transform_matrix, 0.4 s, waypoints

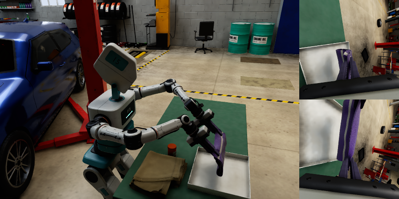R 710 -114 215, 73 0 -68, 68 0 73, 8. L 712 86 216, 73 0 -69, 69 0 73, 8. Base. Camera 724 -1172 1022, -31 85 -42, 94 33 -3
right matrix: -0.001 0.683 0.730 0.710 1.000 0.003 -0.002 -0.114 -0.004 0.730 -0.683 0.215; gripper: 0.008
left matrix: 0.000 0.686 0.728 0.712 1.000 0.000 0.000 0.086 0.000 0.728 -0.686 0.216; gripper: 0.008
base: 0.000 0.000 0.000

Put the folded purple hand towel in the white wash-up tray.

right matrix: 0.000 0.590 0.807 0.835 1.000 0.003 -0.002 -0.118 -0.004 0.807 -0.590 0.141; gripper: 0.001
left matrix: 0.002 0.593 0.805 0.838 1.000 0.003 -0.005 0.081 -0.005 0.805 -0.593 0.141; gripper: 0.001
